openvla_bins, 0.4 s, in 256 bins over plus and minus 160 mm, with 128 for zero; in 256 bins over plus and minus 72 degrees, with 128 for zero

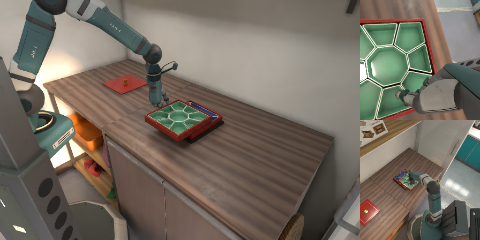R -89 -75 1031, 9 33 94, -14 94 -32, 0, tips 50 43 119, 21 48 121, 5 40 64. Base. Camera 640, 1 -83 -56

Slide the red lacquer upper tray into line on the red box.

124 149 95 129 101 110 0 127 128 128 128 128 128 128 128 128 128 128 128
